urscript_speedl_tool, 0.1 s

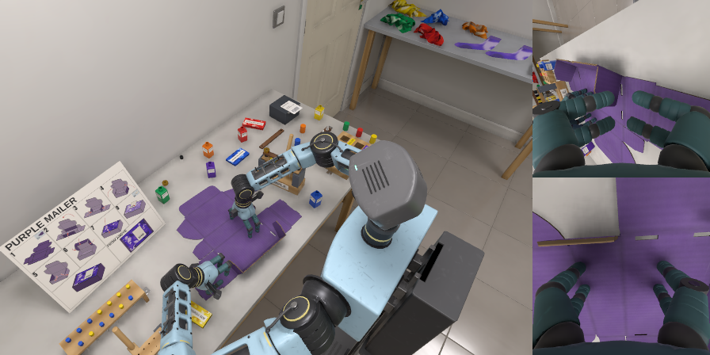R -61 1101 731, 0 100 0, 67 0 -74, 93, tips 18 -54 131, 19 55 131, -19 55 131, -19 -55 131. L -120 1056 503, 49 75 45, -55 67 -51, 19, tips 19 19 110, 19 -15 108, -19 -15 108, -19 15 108. Base. Camera 1117, 2 75 66, 100 -2 0

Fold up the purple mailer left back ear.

speedl(in_tool([0.000, 0.000, 0.000, 0.00, 0.00, 0.00]), a=5) # right
rq_move(50) # right
set_thumb([0.000, 0.000, 0.000]) # right
set_index([0.000, 0.000, 0.000]) # right
set_middle([0.000, 0.000, 0.000]) # right
set_ring([0.000, 0.000, 0.000]) # right
speedl(in_tool([-0.206, 0.036, 0.012, -0.29, -0.01, -0.02]), a=5) # left
rq_move(167) # left
set_thumb([0.000, 0.000, 0.000]) # left
set_index([0.000, 0.000, 0.000]) # left
set_middle([0.000, 0.000, 0.000]) # left
set_ring([0.000, 0.000, 0.000]) # left
set_base([0.000, 0.000, 0.00])
